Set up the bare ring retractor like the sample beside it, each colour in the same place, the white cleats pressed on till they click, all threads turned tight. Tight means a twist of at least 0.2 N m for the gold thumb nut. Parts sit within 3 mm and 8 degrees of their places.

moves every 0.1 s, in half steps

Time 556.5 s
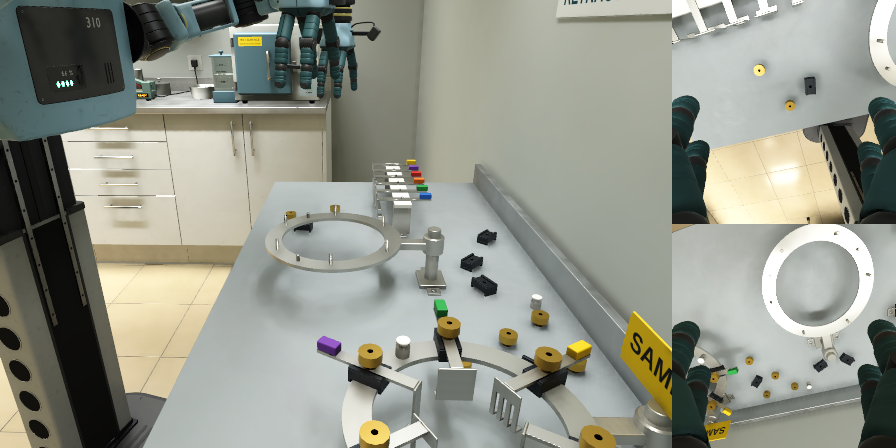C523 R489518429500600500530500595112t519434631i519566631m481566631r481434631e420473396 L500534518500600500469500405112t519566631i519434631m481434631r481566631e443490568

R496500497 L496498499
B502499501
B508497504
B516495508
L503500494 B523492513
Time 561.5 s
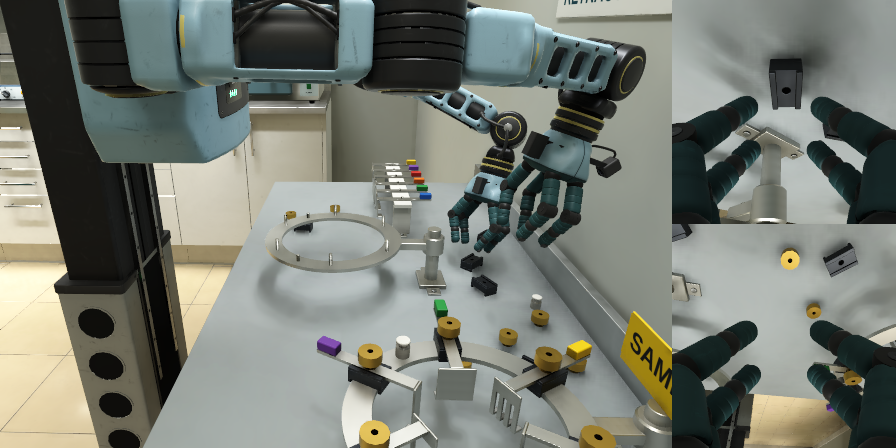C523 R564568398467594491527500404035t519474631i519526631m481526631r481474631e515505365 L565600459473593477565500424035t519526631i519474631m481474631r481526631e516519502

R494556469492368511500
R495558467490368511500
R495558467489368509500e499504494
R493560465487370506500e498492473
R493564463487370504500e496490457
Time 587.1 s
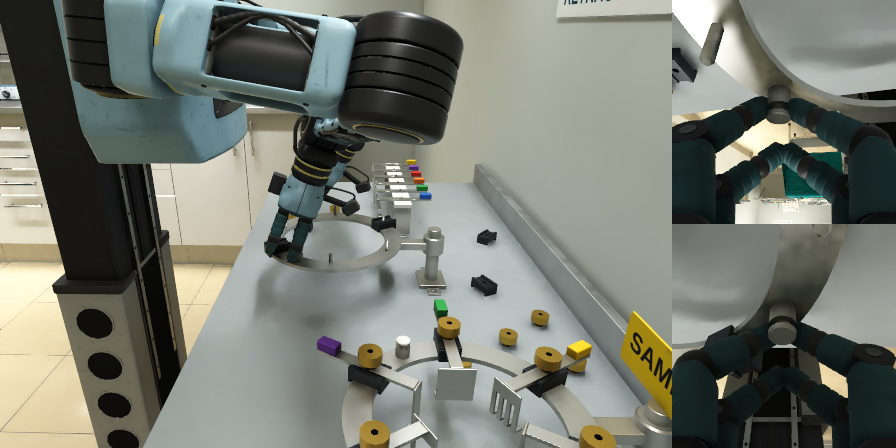C523 R475588423464593502497501400000t518496626i519502626m481505628r481495628e512513351 L481585471447583517471501404008t519508628i519484631m481495628r481504628e503513532

R508520499i500460465r500538464
R504500501500500502500t501522485i500467471m500462465r500539464 L504500501500500500500
Ri500467470
hold
R504502501500500500500t501523484m500461464
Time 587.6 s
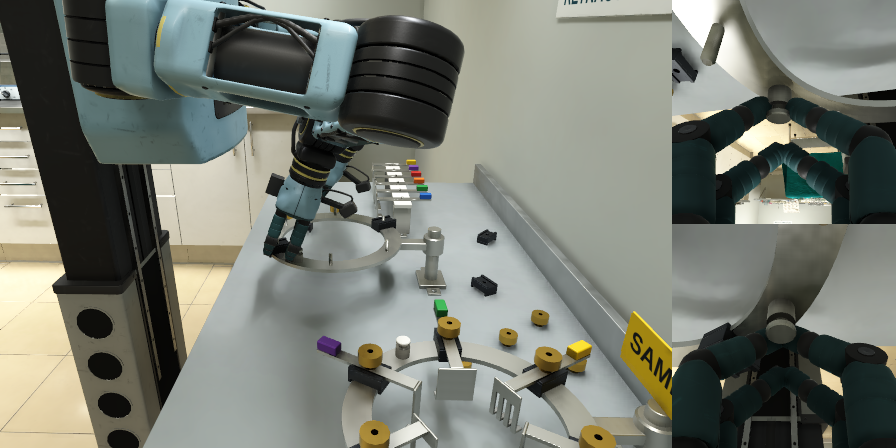C523 R475588423464593502497501400000t518496626i519502626m481505628r481496628e512514351 L481585471447583517471501404008t519508629i519484631m481495628r481504628e503513532

hold
L502502500
R500500500t501495505i500508505m500505503r500495503
Rt501502500i500492497m500488494r500513494
Rt501514492i500475483m500470479r500530479
Rt501523482i500464466m500459462r500541461
R500500500i500465467
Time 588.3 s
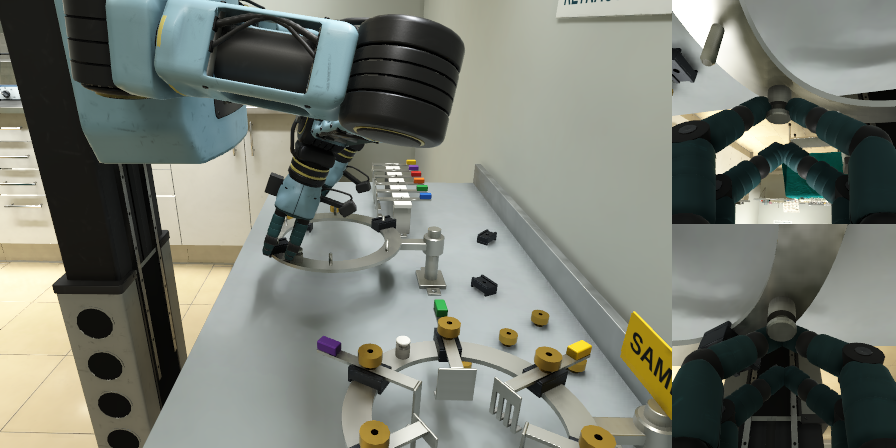C523 R475587423464593502497501400000t519497627i519501627m481504629r481495629e512514351 L481585471447583517471501404008t519508629i519484631m481495628r481504628e503513532

Rt500524483i500465467m500460462r500541461
Rt500523483m500461462r500540461 Lm500536466r500464466
Rt500522483i500466467r500539461 Lm500535466r500465466
Rt500521483i500467467m500462462
R500500500t500520483m500463462r500538461 Lm500534466r500466466
Ri500468467r500537461 Lm500533466r500467466
Rt500519485i500468467m500464463 Lm500532467
Ri500469467m500466464r500535463 Lr500468468
Rt500516487i500471470m500468467r500532466 Lt500481489i500534480m500519483r500481483
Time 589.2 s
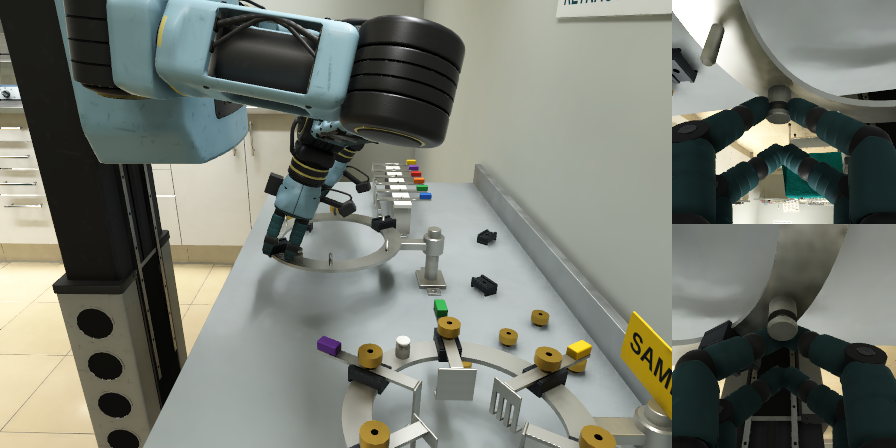C523 R475587423464593502497501400000t518495625i519503627m481504627r481495628e512514351 L481585471447583517471501404008t519508629i519484631m481495626r481504626e503513532

R504502499t501505496i500485486m500482484r500518484 L502500500t500497499i500507498m500499499r500502499
R506502499t501486504i500511501m500509500r500492500 Lt500502500i500498500m500492501r500509501
Rt500477507i500525506m500523505r500477505 Lt500503500i500496500m500489502r500511502
R506500499t500477507i500528508m500523506 Lt500506500i500495499m500487503r500513503
Rt500483505i500523506m500516504r500484504 Lt500508501i500495499m500489503r500511503
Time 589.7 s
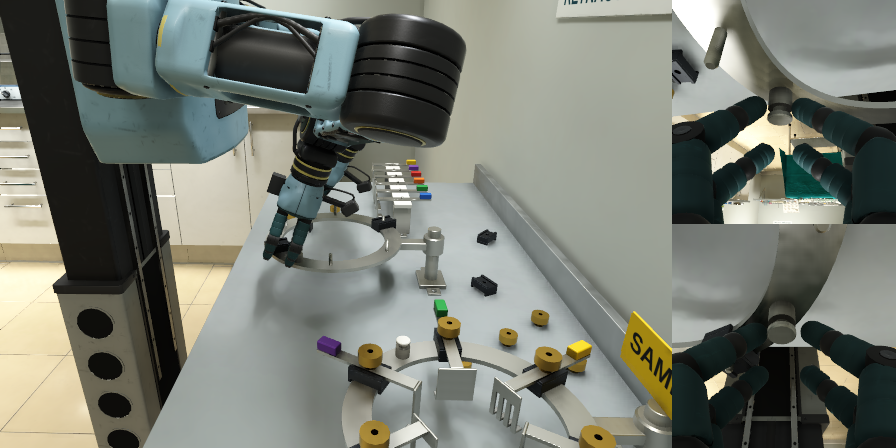C523 R476587423464593502497501400027t518480629i519523631m481523630r481478630e512514351 L482585471447583517471501404018t519514629i519480631m481484627r481516627e503513532

Rt500490504i500508502m500506502r500494502 Lt500508502i500499500m500492504r500508504
Rt501493504i500499500m500500501r500498501 Lm500495503r500505503
Rt501495503i500496499m500498500r500500501 Lt500502501
Rt501495503i500495499m500497500r500501501
Rt501495503r500502501
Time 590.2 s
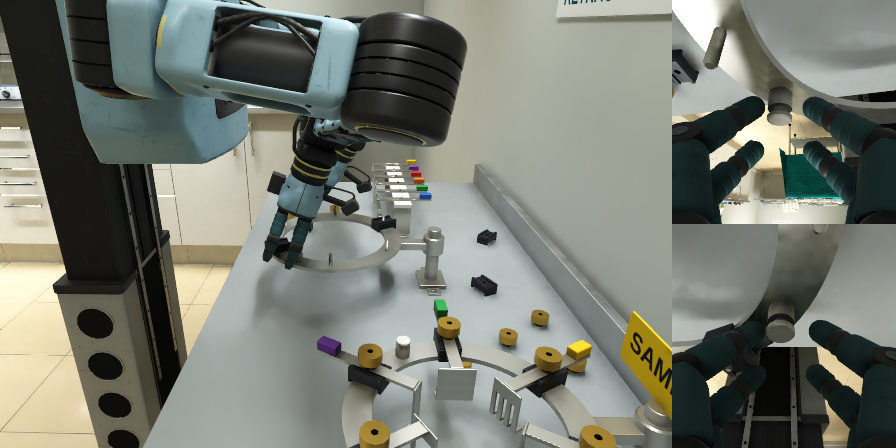C523 R476587423465594503497502400028t518480631i519524631m481524631r481478631e512513350 L481585471447583517471501404025t519520631i519479631m481477631r481523631e503513532

Rt501495503i500497500m500498500 L498498500m500501500r500499500
Rm500498500r500502500
R496508499t501495502r500500499 L498496500
R500500498i500499500 L504490499m500501500r500499500
R506480497i500499500m500499500 L515474496
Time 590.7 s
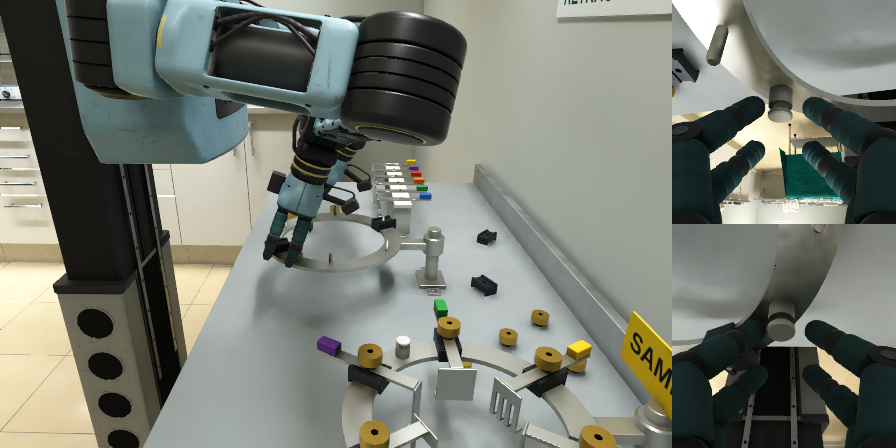C523 R476586423465594502497501400027t519479632i519522631m481522631r481479631e512513350 L482584471447583517471501404025t519520631i519479631m481478631r481522631e503513533

R518460484t501489501i500504500m500505500r500494500 L539464495500492500500t500511500i500490500m500491500r500509500
R531444450498504500500t500494499m500504500r500495500 L576466503498472498500t500513500i500487500m500488500r500512500
R540442413498510500500t499499498 L609478511499450496500
R542450385498524498500 L628494520499426494500m500494500r500506500
R542460371498536498500 L636508525499408492500t500502500
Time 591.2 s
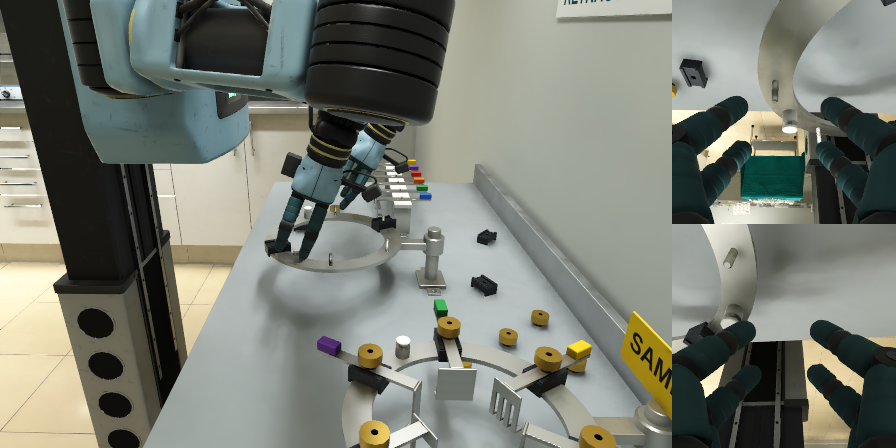C523 R484575408466594505488501401036t518473631i519526631m481526631r481474631e505506334 L502579472446584499503501400050t519533631i519467631m481467631r481533631e499509537

R539468364497546495500 L635520531501394490500e460498539
R537474362497552495500 L635526533502384488500e463500533
R533478361495558495500 L632530535506378489500e468500528
R530482359495562495500 L632530535508376489500
R526488356493566495500 L629530532509374491500
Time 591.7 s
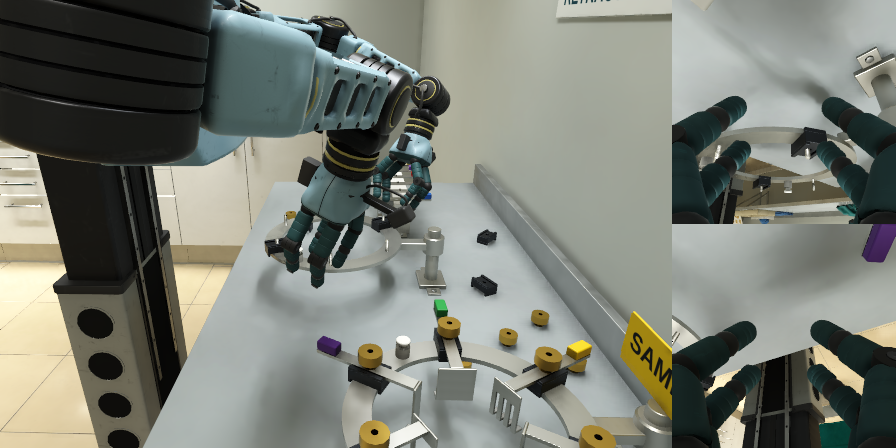C523 R493570378474595517448501414036t518474631i519526631m481526631r481474631e471505307 L532585478471588463579501439051t519534631i519467631m481467631r481533631e492510543

R522492356491566495500 L629528532509374491500
R516498355491568495500 L629530530509374493500
R510502354491568495500 L631530530509376495500
R504508353488568496500 L633532529510378499500
R498512352488566496500e396516520 L632534526510386501500e547500456
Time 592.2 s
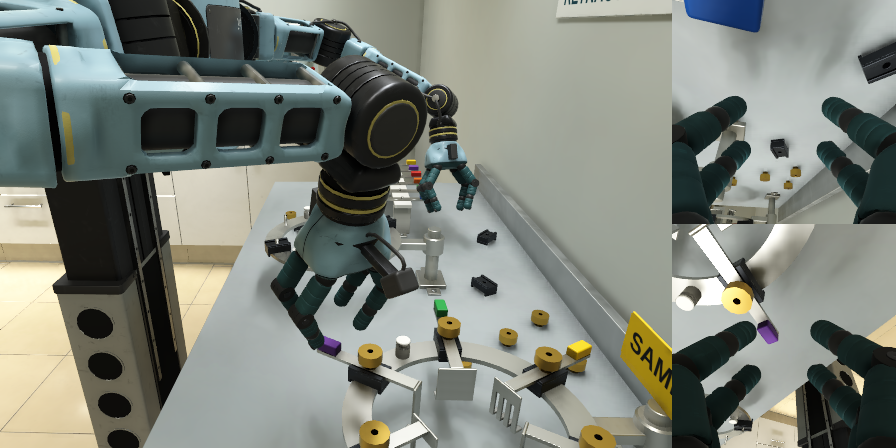C523 R497570347487597522413500451036t518474631i519526631m481526631r481474631e437509303 L562591485510592461596501527051t519534631i519466631m481467631r481534631e493511542

R494518354488564498500e414516522 L630538522508398501500e561504440
R490526355490560499500e428516522 L619540517506414501500
R483534358490556499500 L591542511504438499500
R483544362492550499500 L560536504504460499500
R482558370492542501500 L530524500
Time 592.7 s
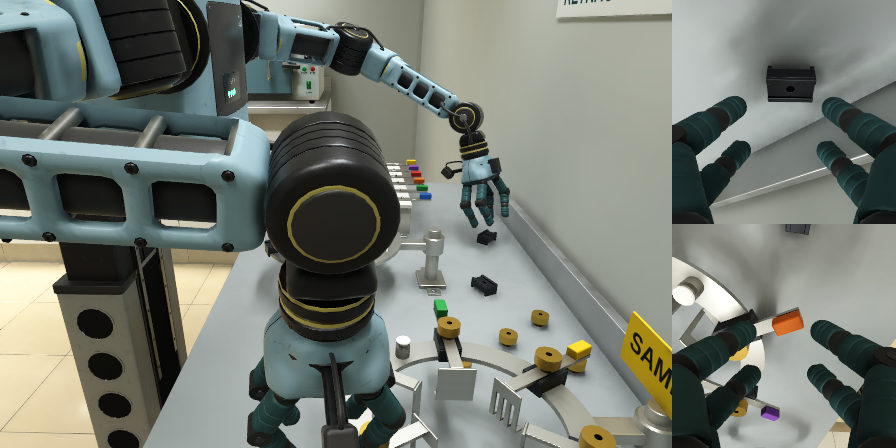C523 R495577316497598520400499491036t518474631i519526631m481526631r481474631e421512308 L583600488526593474570501571051t519534631i519466631m481467631r481534631e505514530

R482578386492530501500e500504500
R484600415494518499500
R488608444
R492596473496502499500
R495570493
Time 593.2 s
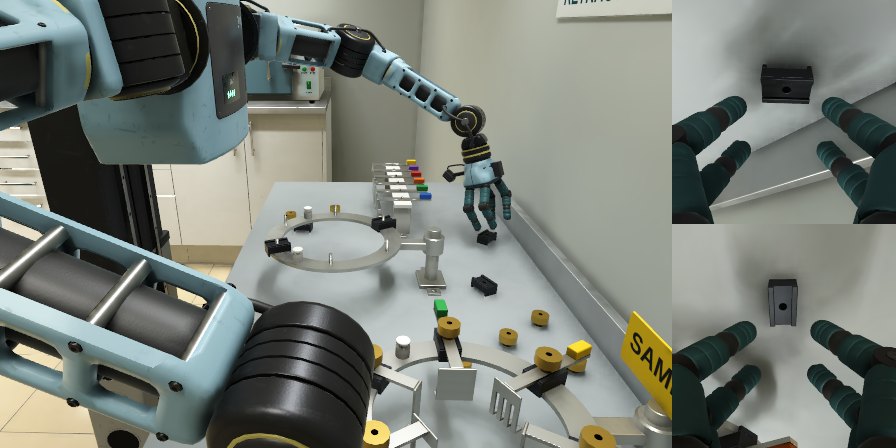C523 R493598301499598518400499502036t518474631i519526631m481526631r481474631e425512306 L584601488527593475569500572051t519534631i519466631m481467631r481534631e506515528

R496540501
hold
hold
hold
R500498502
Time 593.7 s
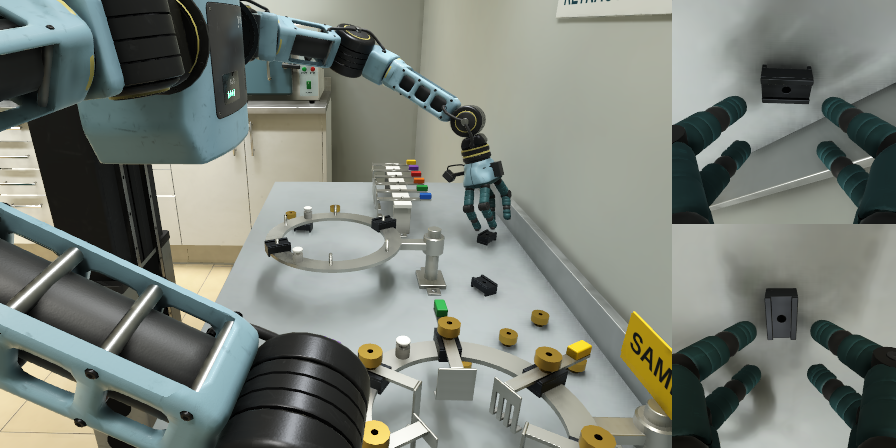C523 R493601301499598517400499502036t518474631i519526631m481526631r481474631e427512306 L584601488527593475569500572051t519534631i519466631m481467631r481534631e506515528

hold
hold
L499498504
hold
hold
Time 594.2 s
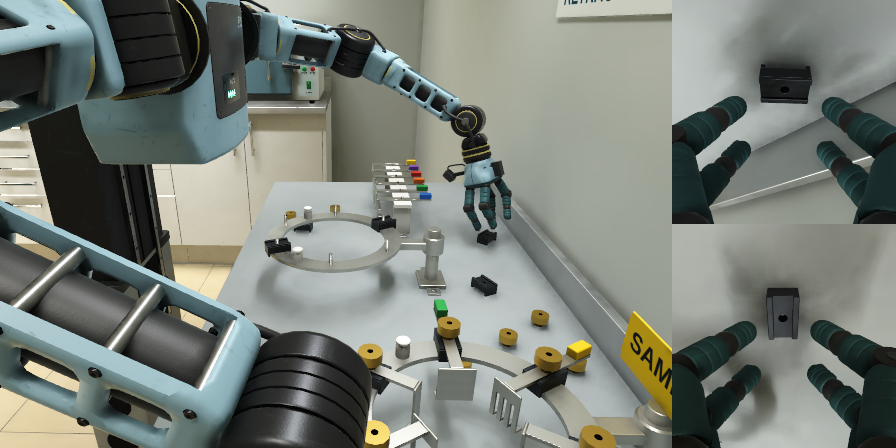C523 R493601302499598517400499502036t518474631i519526631m481526631r481474631e427512306 L584601488527593475569500572051t519534631i519466631m481467631r481534631e506515528

hold
R497508506 L498510502500504500500
R499518508500502498500 L500522500500506502500
R499526510 L502530498500506502500
R499528508 L505534495
R499526508e521488493 L505530493
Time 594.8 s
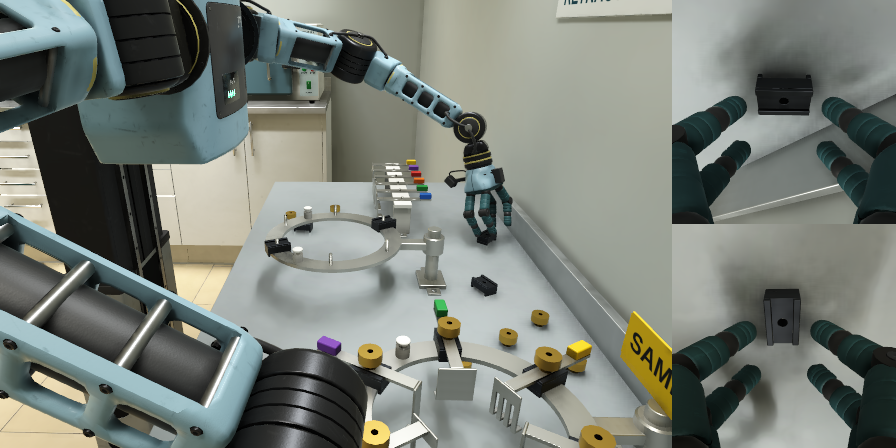C523 R493605303500598518400499503036t518474631i519526631m481526631r481474631e429511305 L585605488525593474571501570051t519534631i519466631m481467631r481534631e507518525

R499522506t500506500i500494500m500494500r500506500 L503524494t500494500i500506500m500506500r500494500
R499516506t500512500i500488500m500488500r500512500 L503516496t500488500i500512500m500512500r500488500
R499510504t500512500i500488500m500488500 L500510498t500488500i500512500m500512500r500488500
Rt500504499i500493498m500494498r500506499 L500506500t500497499i500505499m500505499r500495499
Rt500512494i500480491m500483492r500516492 Lt500490496i500519493m500516494r500484494
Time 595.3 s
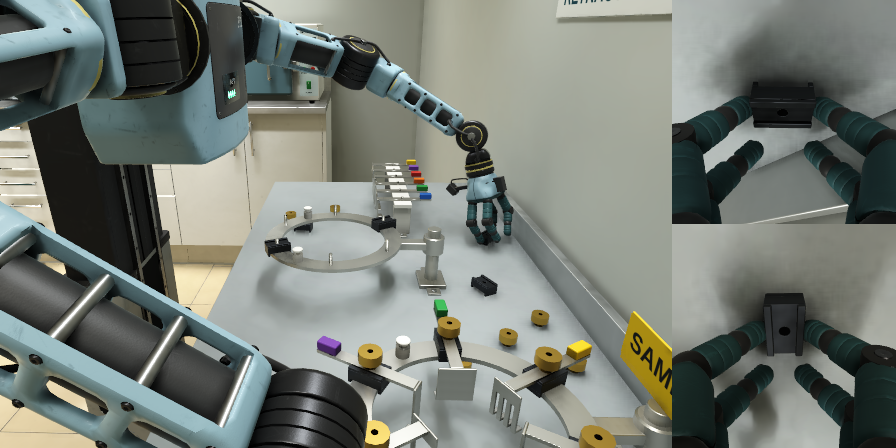C523 R494608303500598517400500503022t518481632i519520632m481515631r481484631e432510304 L586609487525593474571500570037t518526631i519472632m481477631r481523631e508521522

Rt500521489i500467481m500472483r500528484 Lt500480492i500534485m500528487r500472487
Rt500525487i500463478m500470481r500530481 Lt500476490i500538482m500531484r500469484
Rt500526487i500462477m500477485r500523485 Lt500474490i500539481m500523488r500477488
Rt500525488 Lt500472489i500540480
hold
R497498504
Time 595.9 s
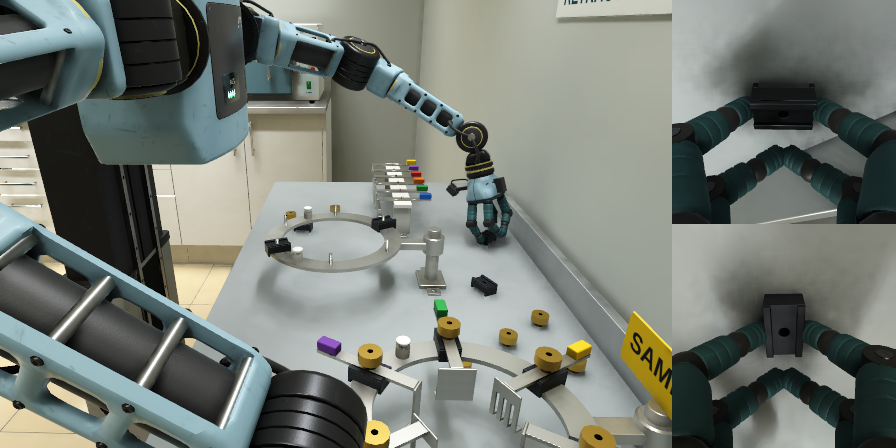C523 R493609303500598518400500503019t518483630i519518631m481505626r481495626e432510304 L586609487525593474571500570034t518525630i519474631m481495624r481505624e508521522

hold
R497498504
hold
hold
R498476498 L485482504
R499448494500496500500 L467464505500506500500
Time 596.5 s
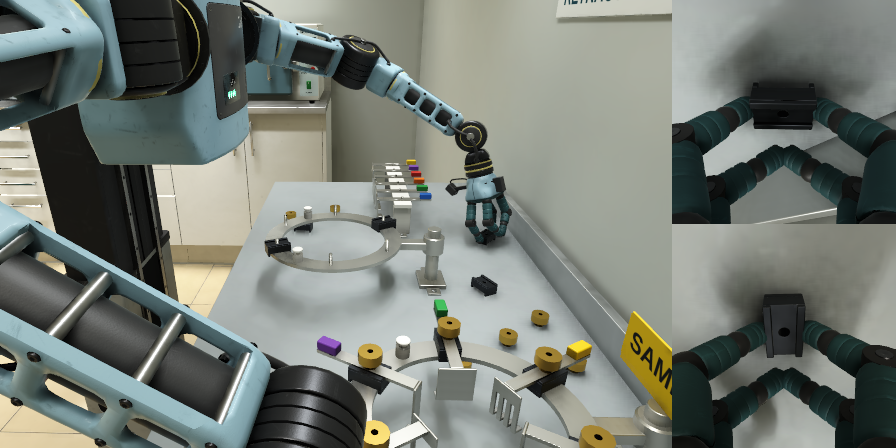C523 R494607303500598518400500503019t518483630i519518631m481505626r481495626e431510305 L585608487525593474572500570034t518524630i519474631m481495624r481505624e508521523

R499408492500476498500 L433444505500528498500
R500378498500452498500 L401436500500554500500
R506362513500432500500 L378432495500578500500
R513360534500418500500 L368434492498596502500
R521374564500408500500 L366436489498610502500
